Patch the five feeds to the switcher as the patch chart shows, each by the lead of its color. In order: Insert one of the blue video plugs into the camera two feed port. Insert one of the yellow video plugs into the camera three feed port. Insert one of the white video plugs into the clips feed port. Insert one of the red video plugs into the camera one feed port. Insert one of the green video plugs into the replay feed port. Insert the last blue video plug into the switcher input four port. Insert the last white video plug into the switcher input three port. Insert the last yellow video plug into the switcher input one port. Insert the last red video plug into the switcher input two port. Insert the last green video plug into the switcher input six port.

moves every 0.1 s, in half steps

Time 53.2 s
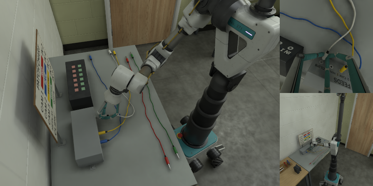C551 R460720390467594493522500402006t500486699i504506696m496506696e528686467

R489498496498500504500
R490498495498500507500
R489498496498500507500
R488498495497500508500
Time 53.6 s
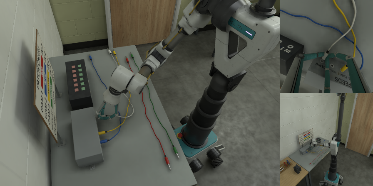C551 R458720390464593492522500402006t500486699i504506696m497506696e528686467

R486498496497500508500
R489498496498498507500m521476485
R492498497500498506500
hold
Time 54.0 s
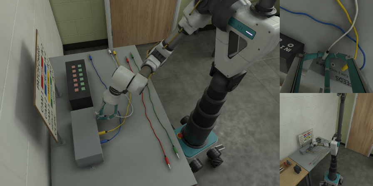C551 R457720389462592491523500403006t500486699i505506696m497506696e528686468

R492498497500500503500
hold
hold
R496498498t500517494i488489494m511488494
R502498499500500500500t500501500i499500500m500500501
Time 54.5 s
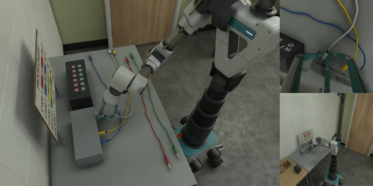C551 R457720389461592491522500403007t500485699i505506697m497506696e528686468

R503498500t500499500i501500500m499500500
R506498500501498502500t500499500i501500500m499501500
R514498504504488502500t500499500i501500500m498500500
R522498507508476503500i501500500m498500500
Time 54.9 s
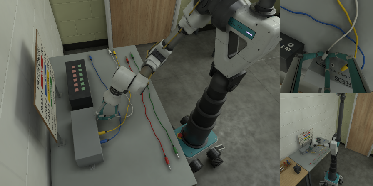C551 R458720389461592491526501403012t500482699i507507697m494508697e528686469

R526496509511466504500t500499499
R529496509514462504500t500502500i506500502m493500502
R532496510514460504500t500504500
R532496510512464505500t500503501m495500502
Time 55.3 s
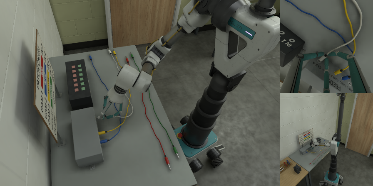C551 R462719391461592489546509412016t500485699i512507699m488507699e527684475

R525496508508474503500t500504500m498500501
Rt500504500
Rt500505500
Rt500504500
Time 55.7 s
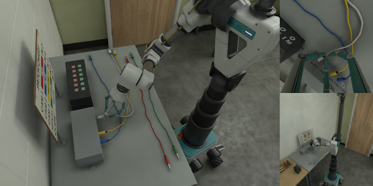C551 R464719392461591488553512416014t500489700i512508699m487508699e527684479

Rt500504499i496497499m506497498
Rt500512495i486491495m516491494
R502498499
R497498497t500508497i490493497m508496498
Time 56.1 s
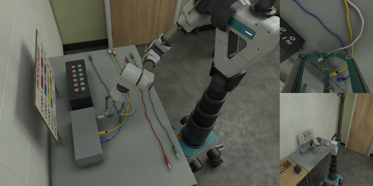C551 R464719392461591488553512416003t500492699i507505698m495504697e527684479

R493498495
R486496493t500506498i496496498m503497499
R481496493
R477496491
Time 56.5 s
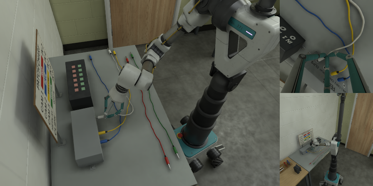C551 R463719392462592489553512416004t500492698i509506698m498505696e526683478

R474496491
R471494488
R467494486i492495498
R461492486
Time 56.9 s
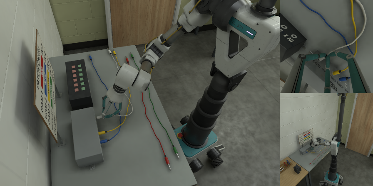C551 R460719391462592489553512416005t500492698i510507699m499506696e524682477

R464494486t500507499i491493497m500494500
R471494488t500508498i490493496m501494499
R474494488t500509497i488492495m502493498
Rt500510497i487491495m503491498
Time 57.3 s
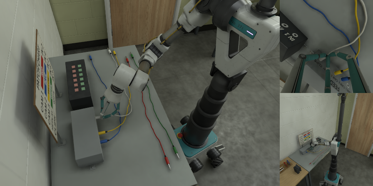C551 R459719391463592490553512416005t500493698i510508699m500507696e523682475

R485496489t500510497i486490494m504490498
R496496493t500511496i484489493m506489497
R507498496t500512496i483488493m507489496
R514498498t500514495i482488492m508488495e515508511
